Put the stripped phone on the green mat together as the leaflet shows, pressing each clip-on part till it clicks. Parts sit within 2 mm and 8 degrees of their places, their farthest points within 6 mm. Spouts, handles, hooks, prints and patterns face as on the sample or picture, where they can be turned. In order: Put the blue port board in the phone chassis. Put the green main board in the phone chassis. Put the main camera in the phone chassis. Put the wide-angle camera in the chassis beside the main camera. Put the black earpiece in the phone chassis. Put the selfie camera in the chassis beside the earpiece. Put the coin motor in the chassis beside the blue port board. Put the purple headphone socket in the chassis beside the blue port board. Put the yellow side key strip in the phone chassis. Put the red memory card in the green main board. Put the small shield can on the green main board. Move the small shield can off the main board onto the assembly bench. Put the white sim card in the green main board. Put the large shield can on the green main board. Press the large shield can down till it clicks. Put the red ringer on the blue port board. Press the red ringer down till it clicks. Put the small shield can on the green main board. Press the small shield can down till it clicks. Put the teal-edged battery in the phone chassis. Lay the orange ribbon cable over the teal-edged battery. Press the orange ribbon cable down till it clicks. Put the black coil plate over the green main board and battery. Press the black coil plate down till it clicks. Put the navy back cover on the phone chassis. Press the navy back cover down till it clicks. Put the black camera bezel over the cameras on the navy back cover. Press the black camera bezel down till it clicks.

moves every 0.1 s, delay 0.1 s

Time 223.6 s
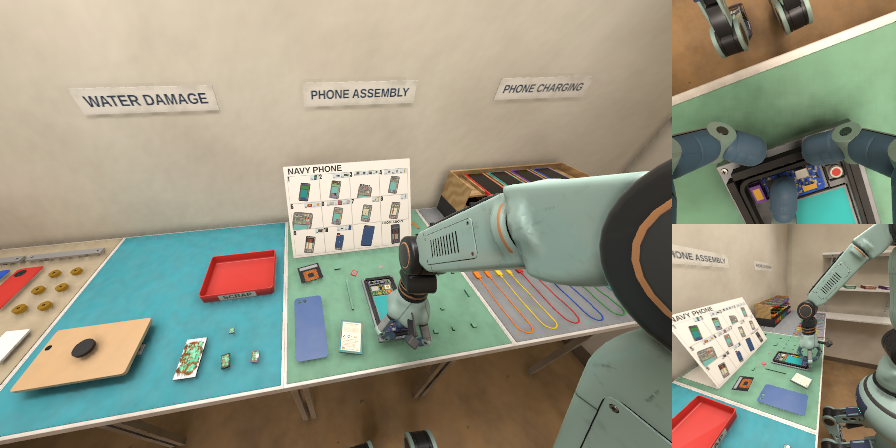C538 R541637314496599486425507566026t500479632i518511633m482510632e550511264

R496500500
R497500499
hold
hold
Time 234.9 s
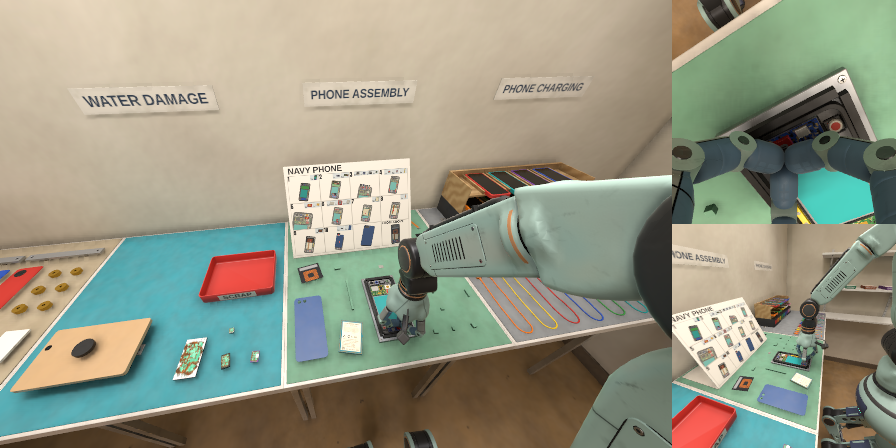C538 R542636320500600500437500578000t500492633i507504633m493504633e551510261

R500502500t500503498i496497497m504498497
R500503500t500504497i496497496m505498497
R500503500t500504498
R500504500i496497497
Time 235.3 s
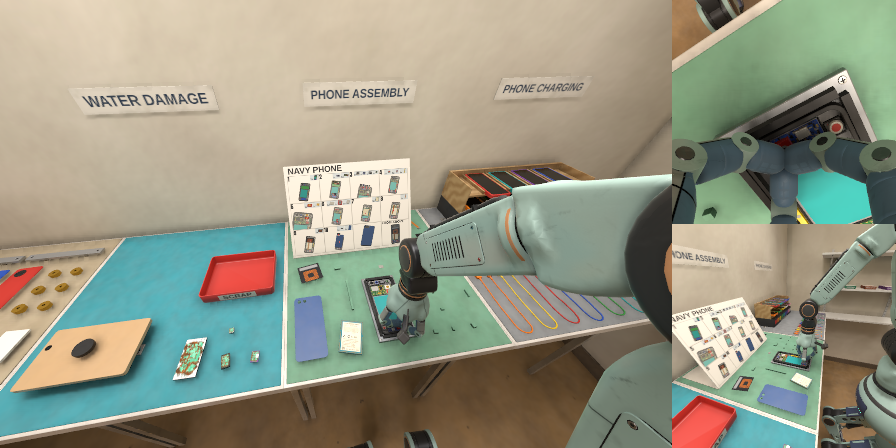C538 R542636320499600499437500578000t500493633i506504633m493504633e551511262

R500505500t500514490i483490484m517490485
R500506500t500523480i473484468m527484469
R500506500t500527472i469481455m531482456
R500505500i469481457m530482458
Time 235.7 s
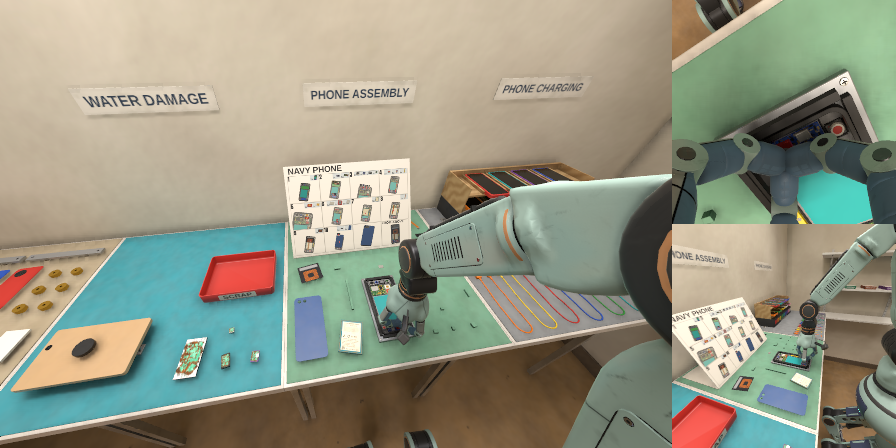C538 R542637321499600499437500578000t500495632i505504632m495503632e551511262

Rt500525474
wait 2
R500501500
R500496500
R500491500
R500488500
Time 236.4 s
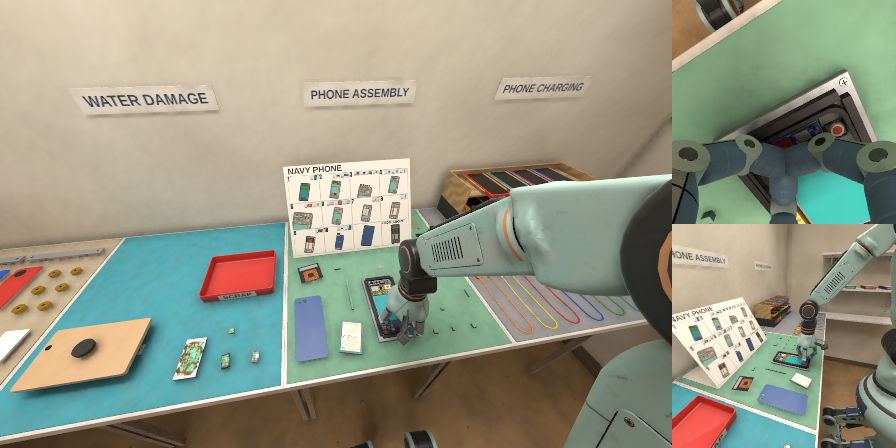C538 R542636320499600499437500578000t500495632i505503632m495503632e551510260

R500492500
hold
hold
R499499510500503500500i470482458
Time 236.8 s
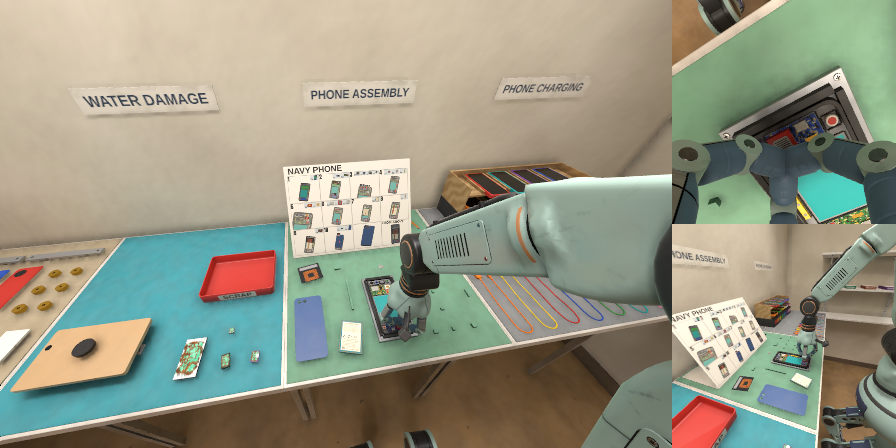C538 R542633320499600499437500578000t500495632i505503632m495503632e551510259

R498497522500507500500t500517482i477486471m524487471
R498498535500512500500t500501494i494497491m506497491
R497500542500515499500t500487500i509506500m491507500
R497500547501517499500t500486501i512508501m489509501
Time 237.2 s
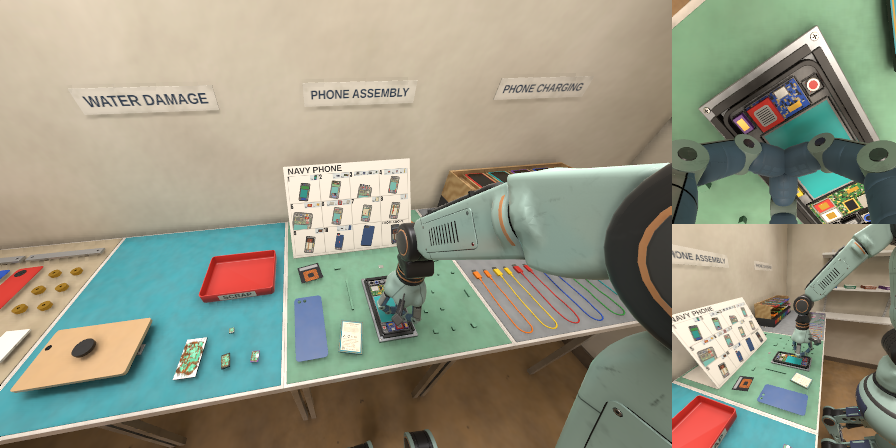C538 R541632332499600499448500585000t500493630i505503630m494503630e550513269

R497500547501517500500
R497500548501517500500t500496501i506504502m494504502
R496500547501516500500i502501501m498501501
R496501547501516500500m500499501
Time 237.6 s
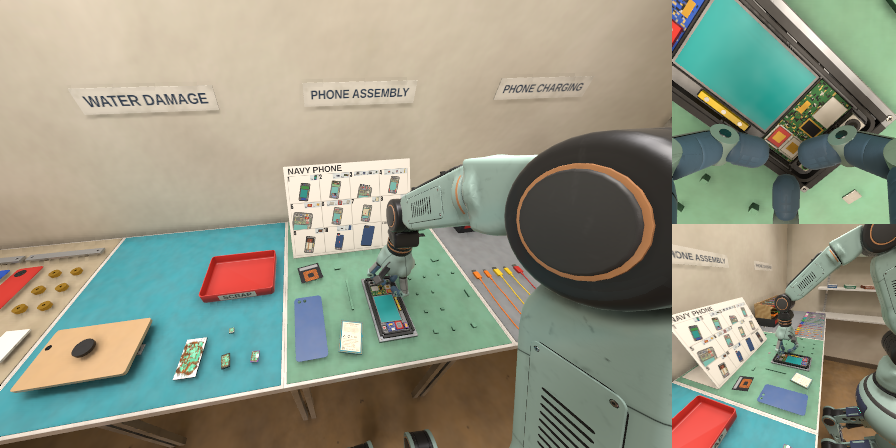C538 R540632352500600499471500596023t500481632i516510632m484511632e548521284

R497502545501516500500i500499500
R498507535501513500500
R499511523501508500500i499499500
R500508511501504500500t500501501i499499500m500499500
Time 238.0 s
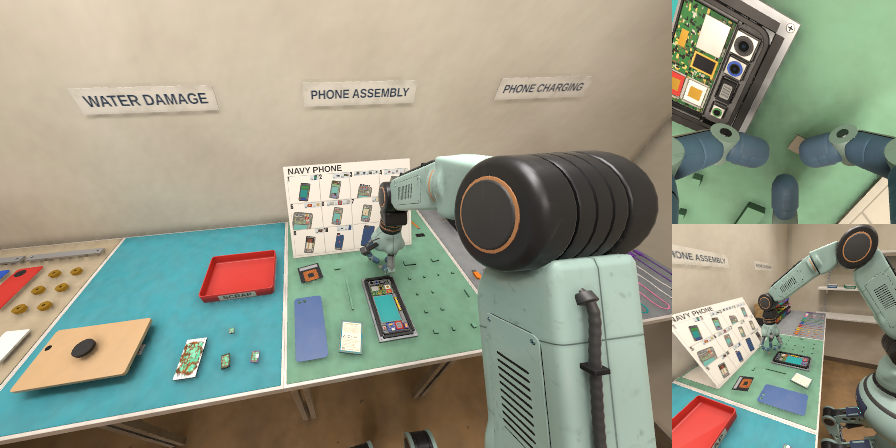C538 R539634369500600500492500600022t500481632i516510633m484510633e547529295

R500502503
Rt500501500
hold
R500501500
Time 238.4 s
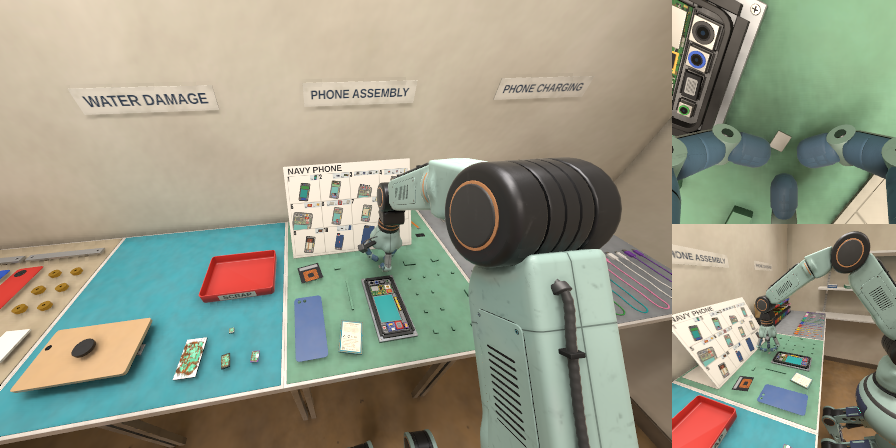C538 R539636371500600500494500600021t500482633i516509633m484509633e547530296

R500503500
R500505500
R500505500
R500505500
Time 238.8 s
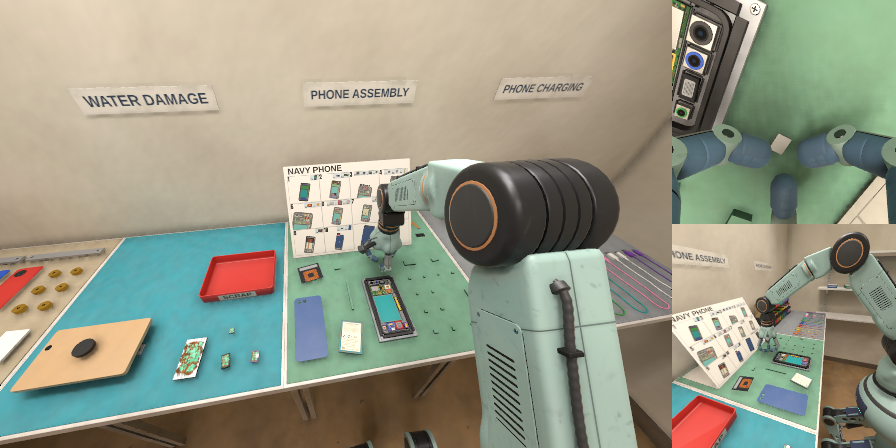C538 R539637371500600500494500600020t500482632i515509633m484509633e547530296

R500505500
R500505500
R500505500
R500505500
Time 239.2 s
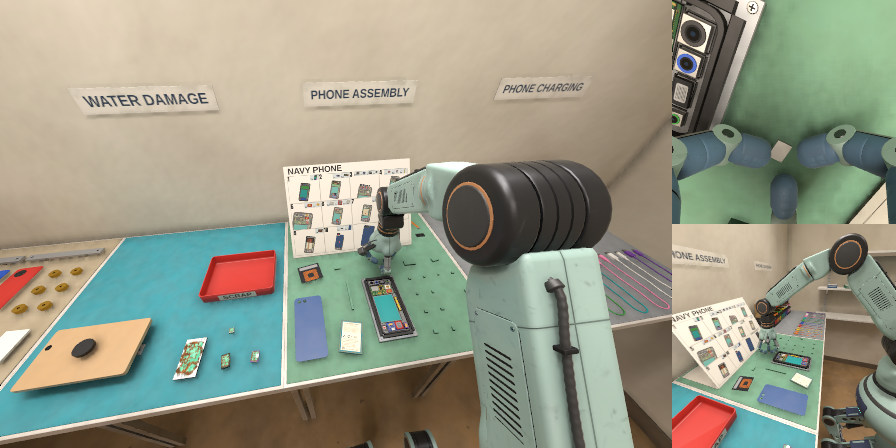C538 R539639371500600500494500600020t500482632i515509633m484509633e547531297

R500504500
R500503500
hold
hold
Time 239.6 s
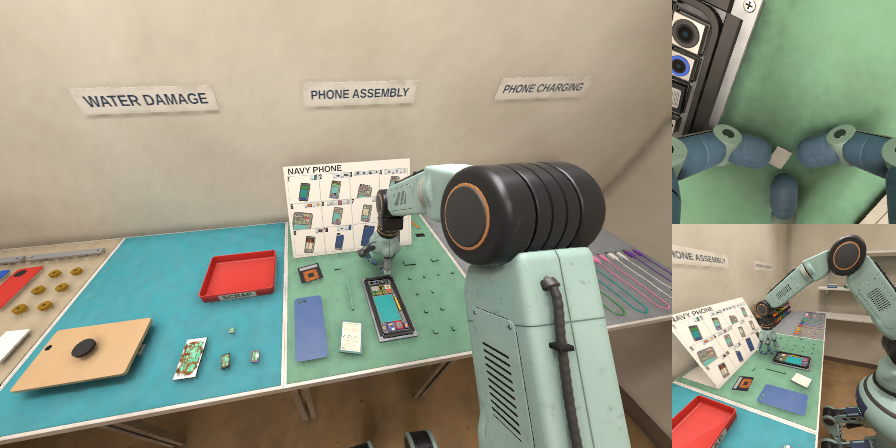C538 R539641371500600500494500600020t500482632i515509633m484509633e547532298

Rt500504500i496498500m505498500
hold
Rt500504500i496498500m504498500
Rt500504500i496498500m504497500
Rt500504500i496498500m504497500
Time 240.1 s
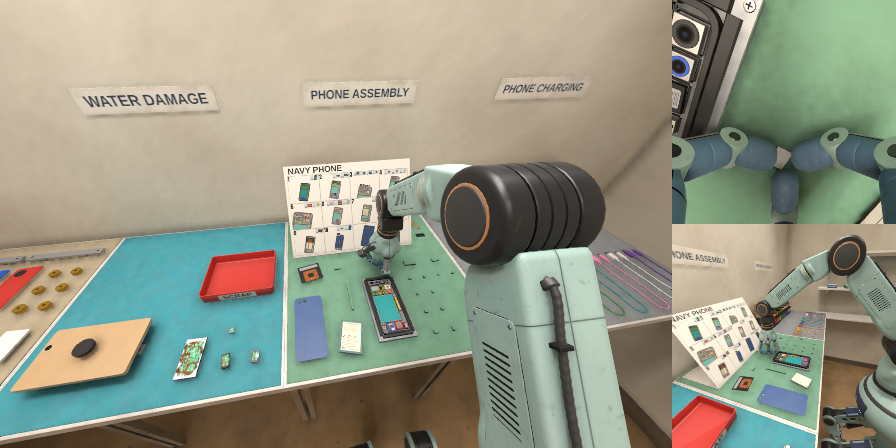C538 R539641371500600500494500600011t500487632i512507632m489507632e547532298

Rt500499500i499499500m501499500
Rt500502498i496498497m503498497
R500501500t500502497i496497496m504497496
hold
hold
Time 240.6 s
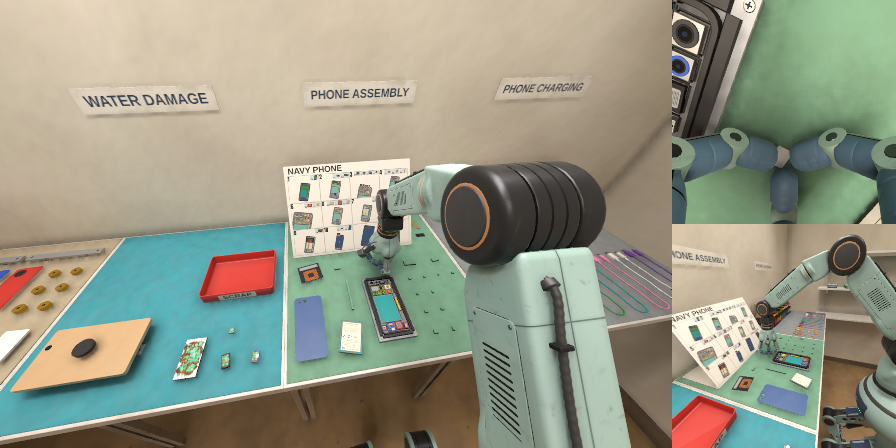C538 R539641371500600500494500600010t500486632i511506633m489506633e547532297

R500497500i496498497m504498497
R500493500500501500500
R500486497500506500500
R499482493499512500500
